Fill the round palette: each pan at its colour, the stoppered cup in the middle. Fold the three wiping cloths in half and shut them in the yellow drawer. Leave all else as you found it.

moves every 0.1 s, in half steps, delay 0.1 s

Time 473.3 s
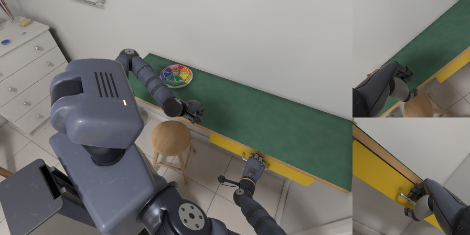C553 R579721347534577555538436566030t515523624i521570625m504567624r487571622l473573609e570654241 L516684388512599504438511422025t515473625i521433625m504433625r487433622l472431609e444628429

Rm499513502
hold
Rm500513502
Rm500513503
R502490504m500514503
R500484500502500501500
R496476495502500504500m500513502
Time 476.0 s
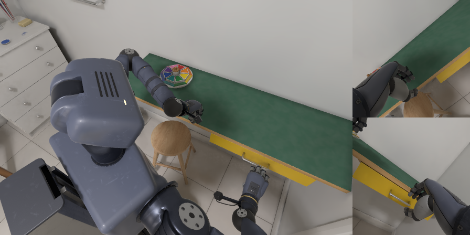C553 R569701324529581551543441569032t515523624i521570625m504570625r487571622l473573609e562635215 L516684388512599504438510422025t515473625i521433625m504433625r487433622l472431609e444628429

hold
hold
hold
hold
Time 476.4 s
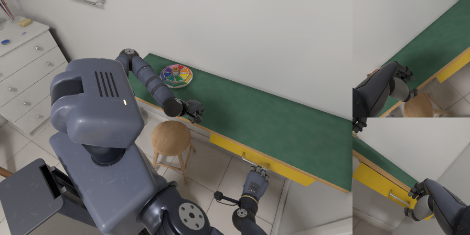C553 R569701324529581551543441569032t515523624i521570625m504570625r487571622l473573609e562635215 L516684388512599504438510422025t515473625i521433625m504433625r487433622l472431609e444628429

done
